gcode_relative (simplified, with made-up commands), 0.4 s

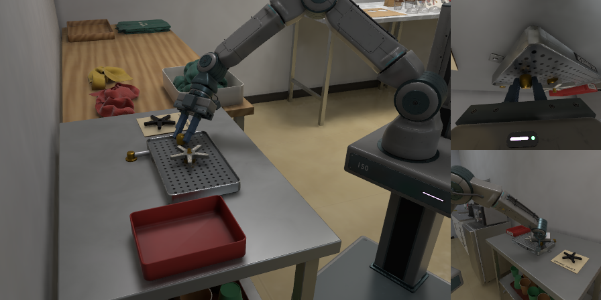R 535 -434 46, 68 19 -71, -27 96 0, 26. Camera 1133 405 561, -59 -65 -48, -74 67 0

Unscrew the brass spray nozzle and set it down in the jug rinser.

G91 G1 X0.1 Y-0.4 Z-6.8 A0.0 B0.0 C0.0 S14.7
